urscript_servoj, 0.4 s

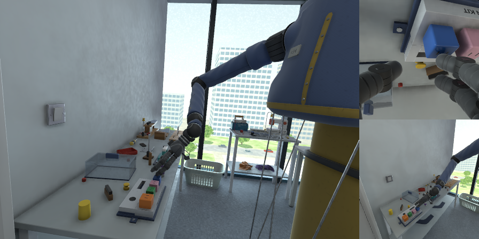R joints 59 55 -111 119 5 -56 15, 667 -210 94, 68 12 -72, 2 98 18, 43, tips 0 -34 177, 15 31 177, -15 33 178. Torso joints 937. Base. Camera 700 582 464, -16 -98 -15, -99 15 7
servoj([1.0247, 0.9533, -1.9322, 2.0697, 0.0921, -0.9705, 0.2595])
rq_move(183)
set_thumb([0.000, -0.034, 0.177])
set_index([0.015, 0.031, 0.177])
set_middle([-0.015, 0.033, 0.178])
set_torso([0.937])
set_base([0.000, 0.000, 0.0000])

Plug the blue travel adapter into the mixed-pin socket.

servoj([1.0403, 0.9384, -1.9505, 2.0718, 0.0768, -1.0157, 0.2562])
rq_move(179)
set_index([0.015, 0.035, 0.181])
set_torso([0.935])
set_base([0.000, 0.000, -0.0001])
